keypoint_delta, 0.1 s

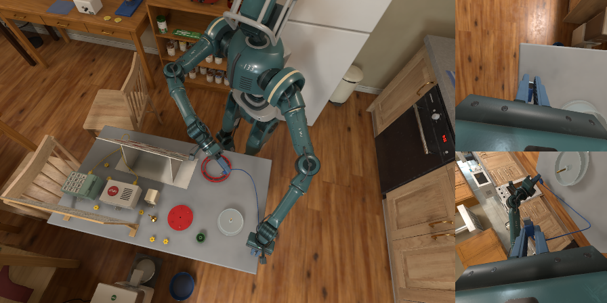R 30 855 381, 62 46 -63, -22 88 42, 15. L 164 1108 84, -13 94 -31, -93 -1 36, 11. Base. Camera 1151, 3 88 48, 100 -4 0

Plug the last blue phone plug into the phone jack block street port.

R500500500497513507504486494 L513461521494494493474495499 B500500500
